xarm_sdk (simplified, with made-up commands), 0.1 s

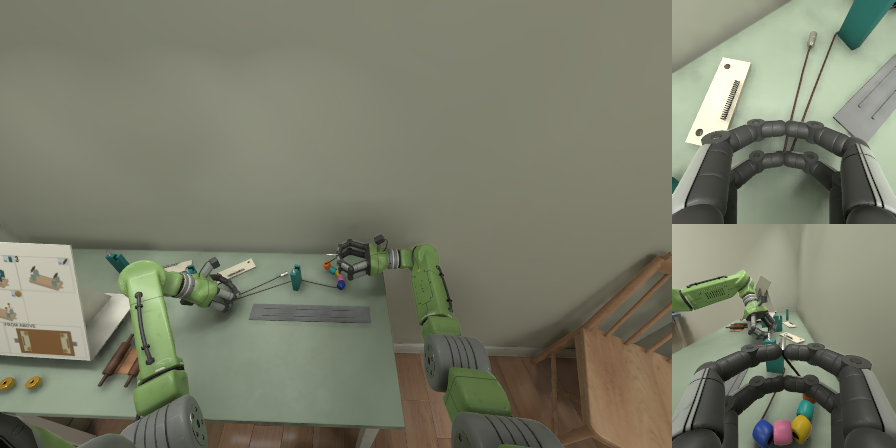R 610 19 102, -1 100 -3, 100 1 0, 1, tips 19 -9 131, 18 8 131, -18 6 130, -18 -6 130. L 539 325 16, 41 -40 -82, -69 -72 0, 0, tips 18 6 130, 18 -5 130, -18 -6 131, -18 6 131. Base. Camera 119 3 664, 76 2 -65, 3 -100 0
right.set_servo_cartesian([609.6, 19.1, 101.9, 171.3, -88.3, 99.4])
right.set_gripper_position(9)
right.move_thumb(19.0, -9.1, 130.7)
right.move_index(18.4, 8.3, 130.9)
right.move_middle(-18.4, 5.5, 129.6)
right.move_ring(-18.4, -6.1, 129.6)
left.set_servo_cartesian([539.4, 324.7, 16.1, 180.0, -35.0, -43.6])
left.set_gripper_position(0)
left.move_thumb(18.4, 6.1, 130.2)
left.move_index(18.4, -4.8, 130.4)
left.move_middle(-18.4, -5.9, 130.5)
left.move_ring(-18.4, 6.1, 130.6)
base.move(0.0, 0.0, 0.0)

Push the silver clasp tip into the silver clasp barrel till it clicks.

right.set_servo_cartesian([609.4, 19.0, 102.0, 171.2, -88.3, 99.5])
right.set_gripper_position(0)
right.move_thumb(18.8, -0.6, 125.3)
right.move_index(18.4, -5.1, 122.5)
right.move_middle(-18.4, -4.9, 123.2)
right.move_ring(-18.4, 4.4, 123.1)
left.set_servo_cartesian([528.0, 334.8, 15.3, 179.8, -34.9, -43.4])
left.move_thumb(18.4, -2.5, 124.4)
left.move_index(18.4, 10.1, 120.6)
left.move_middle(-18.4, 8.8, 120.7)
left.move_ring(-18.4, -8.7, 120.7)
